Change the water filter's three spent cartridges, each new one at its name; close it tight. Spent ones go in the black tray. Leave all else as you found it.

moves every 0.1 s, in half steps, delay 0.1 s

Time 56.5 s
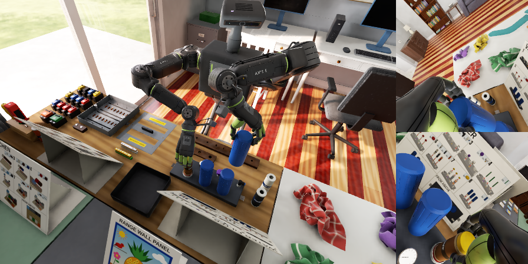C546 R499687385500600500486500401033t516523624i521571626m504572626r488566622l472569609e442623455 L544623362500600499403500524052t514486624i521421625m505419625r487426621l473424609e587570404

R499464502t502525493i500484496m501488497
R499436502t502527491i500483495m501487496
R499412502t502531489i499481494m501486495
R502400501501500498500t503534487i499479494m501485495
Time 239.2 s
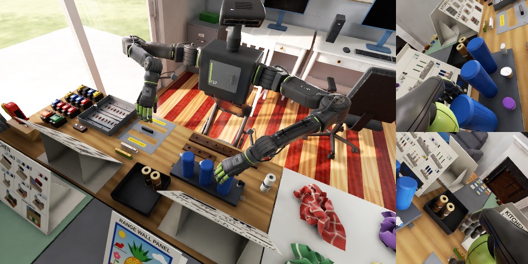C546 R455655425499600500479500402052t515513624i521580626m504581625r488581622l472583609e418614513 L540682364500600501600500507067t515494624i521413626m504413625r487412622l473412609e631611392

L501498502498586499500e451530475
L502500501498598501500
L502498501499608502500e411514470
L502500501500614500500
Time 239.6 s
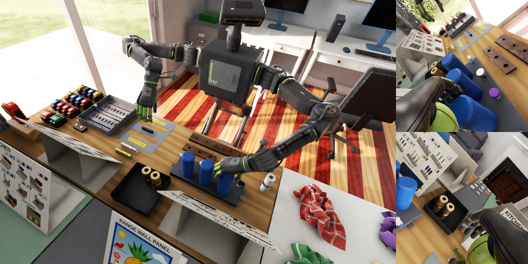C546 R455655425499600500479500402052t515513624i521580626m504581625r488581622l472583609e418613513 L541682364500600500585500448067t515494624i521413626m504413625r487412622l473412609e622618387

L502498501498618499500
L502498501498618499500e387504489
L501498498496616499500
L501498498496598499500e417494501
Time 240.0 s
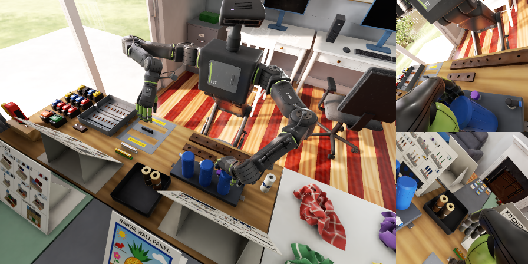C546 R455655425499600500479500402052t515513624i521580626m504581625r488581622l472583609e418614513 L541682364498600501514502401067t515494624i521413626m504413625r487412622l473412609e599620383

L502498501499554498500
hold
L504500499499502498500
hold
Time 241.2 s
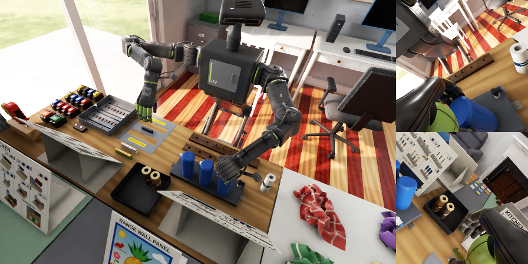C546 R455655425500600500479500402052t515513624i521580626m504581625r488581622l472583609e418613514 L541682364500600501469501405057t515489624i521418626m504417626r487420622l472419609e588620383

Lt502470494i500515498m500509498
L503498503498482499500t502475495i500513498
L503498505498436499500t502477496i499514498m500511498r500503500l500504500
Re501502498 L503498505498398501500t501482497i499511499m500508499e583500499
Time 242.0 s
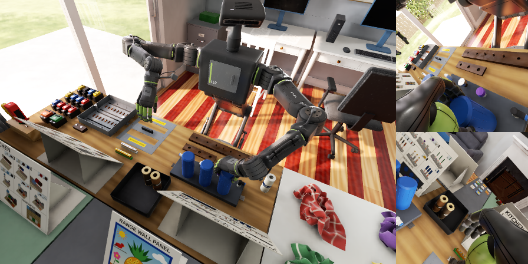C546 R455655425499600500479500402052t515513624i521580626m504581625r488581622l472583609e418614514 L541682364501600499562499422053t515486624i521418625m504417626r487424622l472423609e610619384

L500498500499394502500t501494499e585480531
L500498500499404502500t501493499m500506499
L500498500499420502500t501491499i499506499m500507499
L501498498499436502500t500489499i499507499e523458516
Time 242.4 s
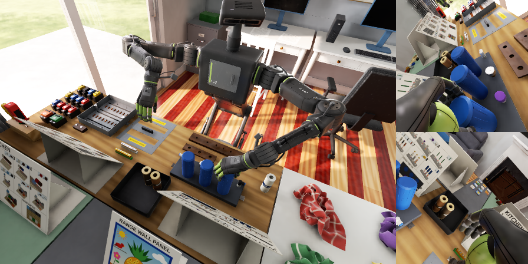C546 R455655425500600500479500402052t515513624i521580626m504581625r488581622l472583609e418613514 L540682365501600500599499487054t516487624i522419626m504417625r487425622l472423609e628615390

L501498498498444499500
L500498500498446499500
L502498501500446500500t499490499e501482504
L502498501500446500500e506506502
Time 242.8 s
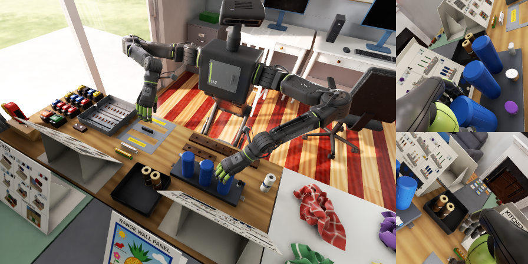C546 R455655425500600500479500402052t515513624i521580626m504581625r488581622l472583609e418614513 L540682365500600499596500529053t516487624i521419625m504418625r487425622l472423609e630606393

L502498499500444500500e506522500
L502498499500444500500e505536495
L502498499500440500500t500491500i499506500m500506500
L503498497498428499500t499491499e471518484
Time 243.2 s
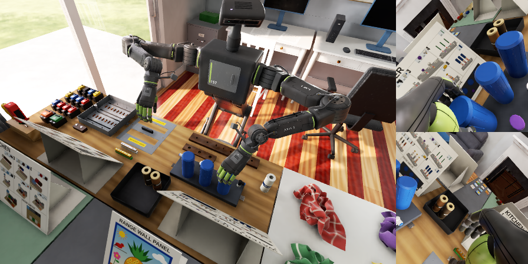C546 R455655425500600500479500402052t515513624i521580626m504581625r488581622l472583609e418614513 L540682365500600500576500565053t516486624i522419625m504418625r487425622l472423609e632611393

L501498496498416499500
L501498496499402502500t498491499i499505500m500505499
L503498497499390502500e405500469
L503498497500384500500t498491499m500504499
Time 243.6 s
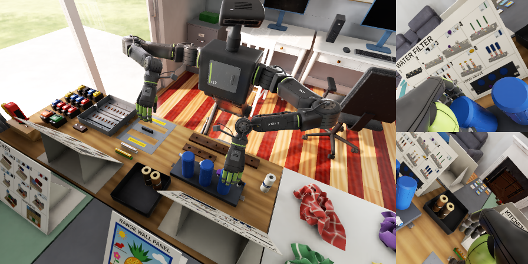C546 R455655425500600500479500402052t515513624i521580626m504581625r488581622l472583609e418614513 L539682364499600500519501598054t516488624i521420626m504419626r487425622l472423609e622613388

L503498497500382500500i499503499m500503499e394506478
L505498497500382500500t499491499e396508487
L504500499502382499500e402482497
L506498500502382499500t501488499e407460507
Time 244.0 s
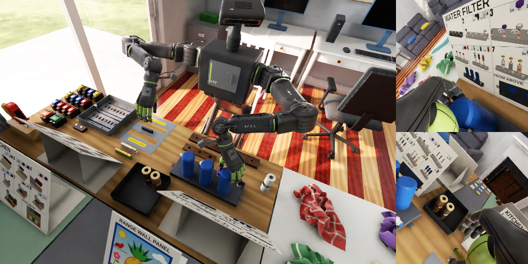C546 R455655425500600500479500402052t515513624i521580626m504581625r488581622l472583609e418614513 L539682363499600499436500577054t514489624i521420625m504419625r487425622l472423609e600614383

L506498500500382500500t501487499i500504500m500504500e418462512
L504496501500408500500e444480510
L502496501500458500500
Lt501489499
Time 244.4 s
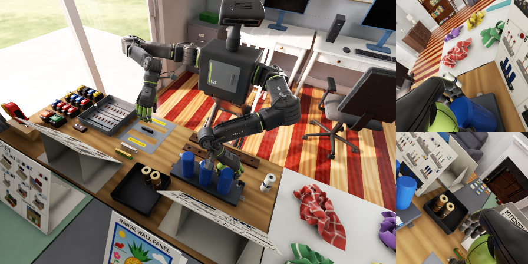C546 R454655425500600500479500402052t515513624i521580626m504581625r488581622l472583609e418614514 L540681363500600499401501513054t515487624i521419625m504418626r487425622l472423609e583608385

L504498501499500502500t501490499
hold
Lt501490499
L502498501500502500500t501495500i500502500m500502500
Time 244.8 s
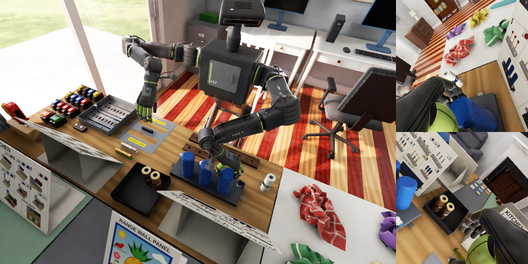C546 R455655425500600500479500402052t515513624i521580626m504581625r488581622l472583609e418614514 L540681363500600499401500512054t514487624i521420625m504418626r487425622l472423609e583608385

L502498501502504501500t500499500i500499500m500500501
L504498501502504501500t500502500i500498500m500498500r500498500l500498500
L504498501500504500500t500504500i500496500m500496500r500495500l500495500
L502498501500530500500t500506500i500494500m500494499r500487500l500488500
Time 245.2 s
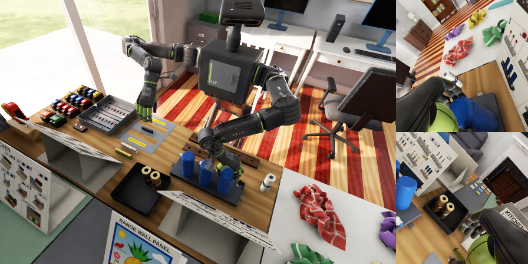C546 R455655425500600500479500402052t515513624i521580626m504581625r488581622l472583609e418614514 L540681363500600500401500514057t515489624i521418625m504417626r487424622l472422609e583608385

L499498502499574502500t500506500m500496499l501491500
L501498504499606502500t500503500e547468502
L501498504498616499500l501499500
L501498504498616499500t500499500l500499500
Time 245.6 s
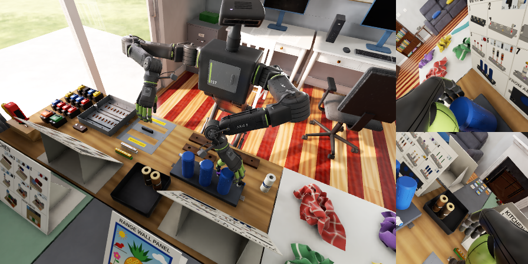C546 R455655425500600500479500402052t515513624i521580626m504581625r488581622l472583609e418614514 L539681363500600500427500568068t515495624i521413625m504412625r487412622l473412609e589604385

L501498502500614500500l499498500e591484507
L503498503502614501500e607504512
L503498505499616502500
L503498503499610502500
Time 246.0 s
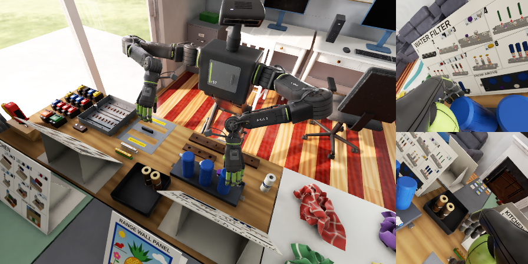C546 R455655425500600500479500402052t515513624i521580626m504581625r488581622l472583609e418614514 L539682364501600501506499600067t515494624i521413625m504412625r487412622l472410609e609601387

L504498501499600502500
L504498501499590502500e560502524
L504498501499574502500
L502498501499560502500
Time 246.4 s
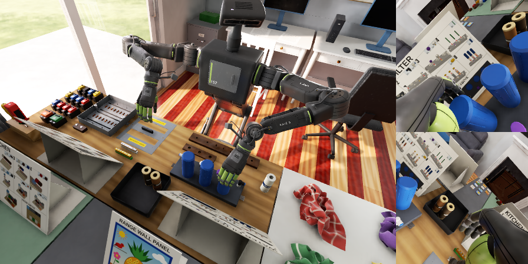C546 R455655425499600500479500402052t515513624i521580626m504581625r488581622l472583609e418614514 L540682365501600500571500570067t515494624i521412625m504412625r487412622l472410609e627604392

L502498499500554500500
L502496499500552500500e508512500
L502496499500552500500e513536497
L504500499500556500500
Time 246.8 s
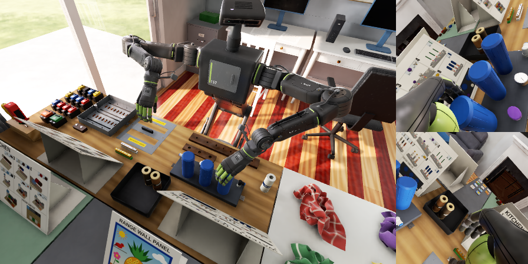C546 R455655425500600500479500402052t515513624i521580626m504581625r488581622l472583609e418614513 L540681365500600500593500536067t515494624i521412625m504412625r487412622l472410609e630604393

L506500502500558500500
L503496503499560502500
L501498502499568502500
L501498502500580500500
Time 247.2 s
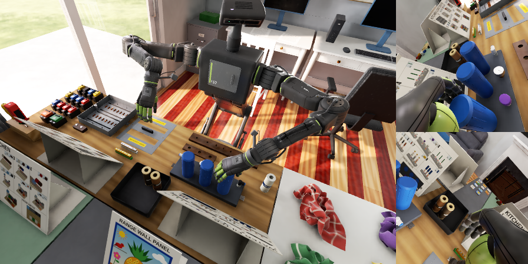C546 R455655425499600500479500402052t515513624i521580626m504581625r488581622l472583609e418614513 L541681365500600500600500492067t515494624i521412625m504412625r487412622l472410609e631613392

L502498501498592499500e441522474
L502498501498604499500
L502498501500612500500e400512472
L500500500500616500500
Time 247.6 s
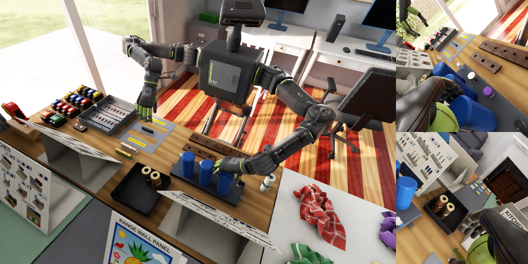C546 R455655425499600500479500402052t515513624i521580626m504581625r488581622l472583609e418614513 L541681364500600500569500428067t515494624i521412625m504412625r487412622l472410609e618618386

L501498498498618499500e382506483
L502498499497618497500
L502498501497608497500e409494501
L500500500499568498500
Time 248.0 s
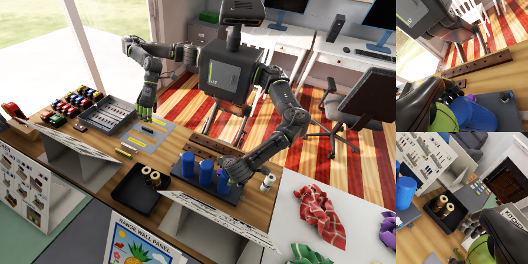C546 R455655425500600500479500402052t515513624i521580626m504581625r488581622l472583609e418613514 L541681364499600501489500401067t515494624i521412625m504412625r487412622l472410609e595620383

L502498499499524498500
hold
hold
L502498501498500499500
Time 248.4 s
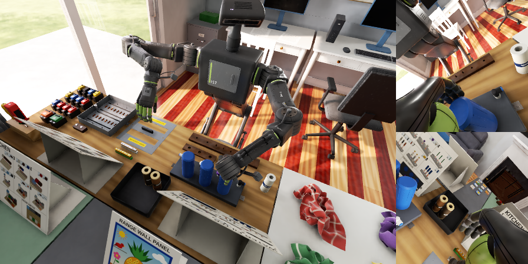C546 R455655425500600500479500402052t515513624i521580626m504581625r488581622l472583609e418614514 L541681364500600501469501405067t515494624i521412625m504412625r487412622l472410609e589619383

hold
Lt500495500i500505500m500505500r500505500l500504500
hold
Lt500495500i500505500m500505500r500505500l500504500
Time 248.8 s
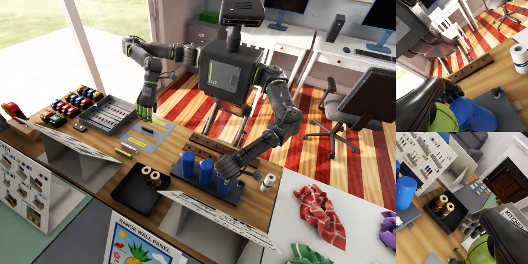C546 R455655425500600500479500402052t515513624i521580626m504581625r488581622l472583609e418614514 L541681364500600500469500405062t515492624i521415625m504415625r487415622l472413609e589619383

Lt500496500i500505500m500505500r500505500l500505500
Lt500496500i500505500m500505500r500505500l500505500
Lt500501500i500505500m501500500r500505500l500505500
Lt501493500i500503500m500501500r500504500l500504500
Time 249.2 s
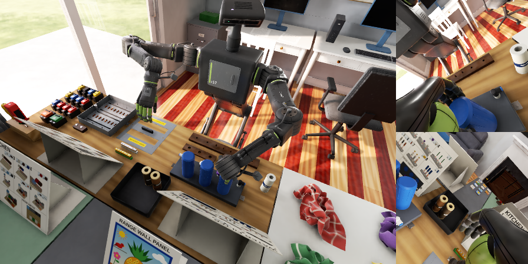C546 R455655425500600500479500402052t515513624i521580626m504581625r488581622l472583609e418614514 L541681364500600500469500405055t515489624i521419625m504419625r488421622l472419609e589619383

Lt502477497i499510499m500505499
Lt503463491i499517497m500510498
Lt503462489i499520496m500511497
L501498502500474500500t503462489i499523495m501514497r500503500l500502500
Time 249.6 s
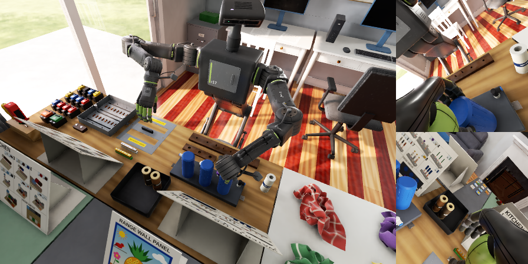C546 R455655425500600500479500402052t515513624i521580626m504581625r488581622l472583609e418614514 L541681363500600500469500405051t515485624i521420625m504418625r488424622l472422609e589619383

L501498504498426499500e549504496
L501496504498394501500i499524495m501515497l500502500
Re501500498 L501498504499384502500r500505499e604496507
L501498502499382502500
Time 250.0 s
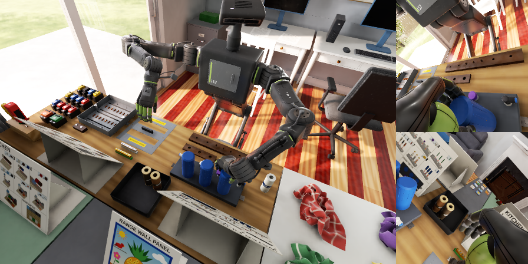C546 R455655425500600500479500402052t515513624i521580626m504581625r488581622l472583609e418613514 L541681364501600499527499404051t516485624i521420625m504418625r487425622l472424609e599620383

L499496502499382502500e611486525
L500496500499388502500
L500498500499398502500
L500498500499406502500e563470529
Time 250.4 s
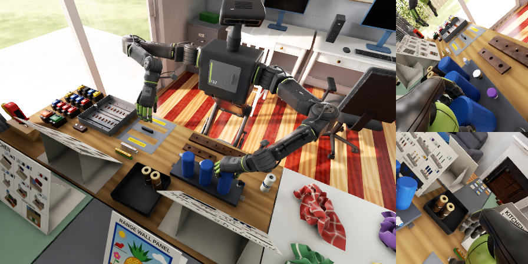C546 R455655425500600500479500402052t515513624i521580626m504581625r488581622l472583609e418613514 L540681365501600500590499457051t516485625i521420625m504419625r487426622l472424609e622617387

L498496499499422502500t501462488r501504499
L499498498498436501500e519458515
L501498498498442501500
L501498498500446500500
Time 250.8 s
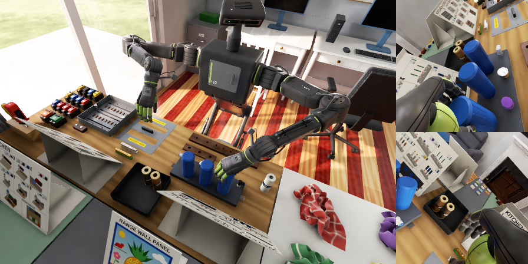C546 R455655425500600500479500402052t515513624i521580626m504581625r488581622l472583609e418613513 L540681365500600500599500512051t516485624i521420625m504419625r488426621l472424609e630610392

L501498498500446500500e501482504
L501498498498444499500e506512500
L501498498500444500500t500462489e507532496
L503498497500444500500e502536494
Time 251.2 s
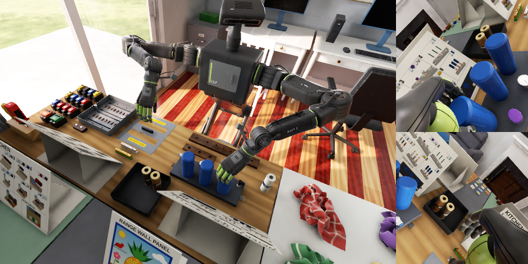C546 R455655425500600500479500402052t515513624i521580626m504581625r488581622l472583609e418613513 L540681365501600500586499551051t516485624i521420625m504419625r488426621l472424609e631607393

L503498497498434499500
L503498497498420499500
L501498496500410500500
L502498494500398500500
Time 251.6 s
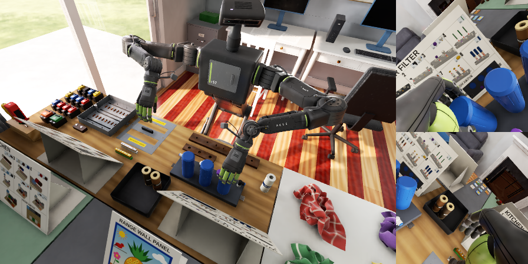C546 R455655425500600500479500402052t515513624i521580626m504581625r488581622l472583609e418613514 L539681365500600500548500588051t516485624i522420625m504419625r488426621l472424609e628612391

L503498495498388499500
L503496495498384499500e391500475
L505496495500382500500
L507496498501380498500e397494491
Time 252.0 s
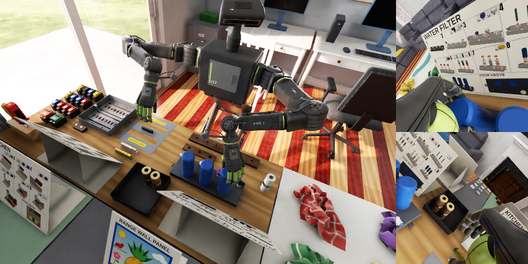C546 R454655425500600500479500402052t515513624i521580626m504581625r488581622l472583609e418613513 L539681364499600500468500595051t515486624i521421625m504420625r488427621l472424609e609613384

L507494498501382498500i499521496m500513497e402470501
L506492500501382498500e411458510
L504492501500388500500e424464513
L502492501500426500500e452480510
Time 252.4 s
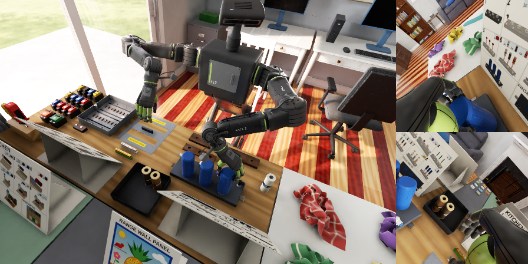C546 R455655425500600500479500402052t515513624i521580626m504581625r488581622l472583609e418613513 L540680363500600499406500534051t515486624i521421625m504420625r488427621l472424609e589609384

hold
L503498503500496500500
hold
L502498501
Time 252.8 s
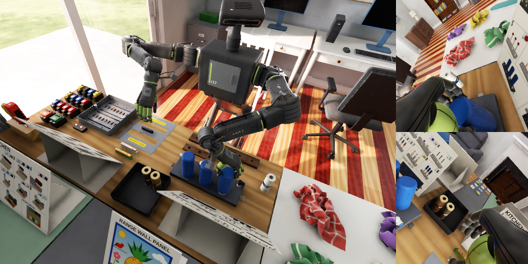C546 R455655425500600500479500402052t515513624i521580626m504581625r488581622l472583609e418613514 L540680363500600499401500512051t515486624i521421625m504420625r488427621l472424609e583606385

Rt500497500i500503500m500503500r500503500l500503500 L502494501
R515502491500498500500 L502476501502500501500
R532504480 L502450501504500501500e497460510
R553506464500494500500 L502422501e498440516
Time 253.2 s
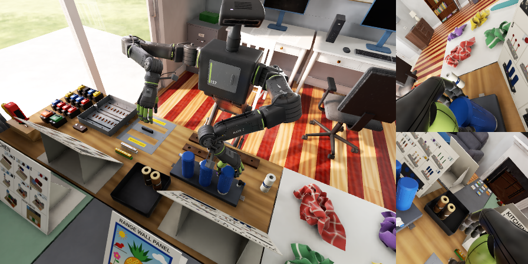C546 R457656424500600500479500402057t515511624i521583626m504583625r488583622l472586609e418613512 L540677363500600500401500512051t515486624i521421625m504420625r488427621l472424609e583605385

R571508450500492500500 L502402501e498430522
R583510443500492500500 L504394501e499430527
R588508440500490500500 L504392501e498428532
R588506440498490499500 L507396498e500440531
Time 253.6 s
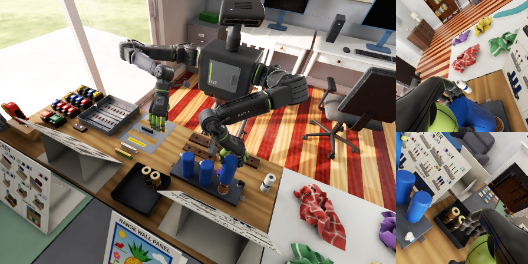C546 R472658413500600500485500401058t515511624i521583626m504583625r488584622l472586609e421611495 L540656363500600501401500512051t515486624i521421625m504420625r488427621l472424609e583590390

R588504440498490499500 L514404493e511462520
R588504442500490500500 L540430484e536482505
R588504440500492500500 L568454468e556490500
R589506439498492499500 L587480459e566498499
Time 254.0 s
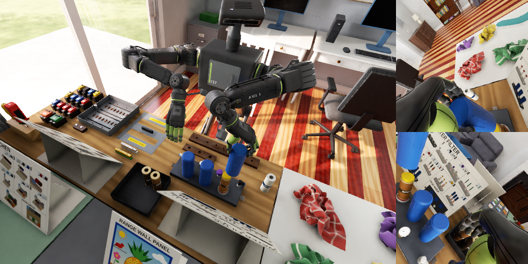C546 R491660400500600501493501400058t515511624i521583626m504583625r488584622l472586609e430610473 L546638360500600501401500512051t515486624i521421625m504420625r488427621l472424609e587581394

R588504440498490499500 L597496455e569506497
R586504442498490499500 L597508455e569512496
R586506442498490499500 L595512455e565516496
R583510443498490499500 L592514456e560518499
